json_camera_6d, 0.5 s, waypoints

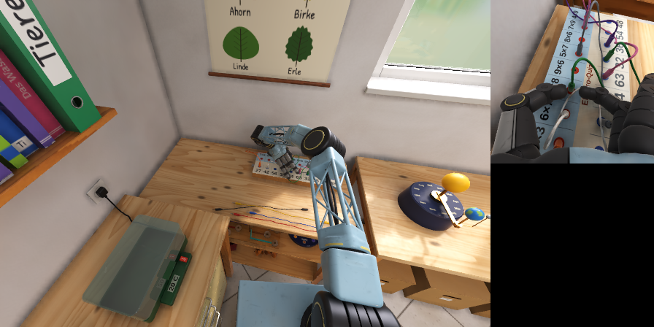R 286 -17 1225, 74 52 44, -6 69 -72, 19, tips 0 -20 158, 30 124 158, 0 21 159, -30 125 157. Base. Camera 933, 0 -70 -72
{"arm": {"position": [0.286, -0.017, 1.225], "rotation": [0.674, -0.502, -0.542, -0.060, 0.694, -0.718], "gripper": 0.019, "thumb": [0.000, -0.020, 0.158], "index": [0.030, 0.124, 0.158], "middle": [0.000, 0.021, 0.159], "ring": [-0.030, 0.125, 0.157]}, "base": [0.000, 0.000, 0.000]}

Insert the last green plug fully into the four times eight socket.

{"arm": {"position": [0.295, -0.025, 1.215], "rotation": [0.707, -0.514, -0.485, -0.039, 0.657, -0.753], "gripper": 0.015, "thumb": [0.000, -0.021, 0.158], "index": [0.030, 0.126, 0.157], "middle": [0.000, 0.019, 0.160], "ring": [-0.030, 0.125, 0.157]}, "base": [0.000, 0.000, 0.000]}
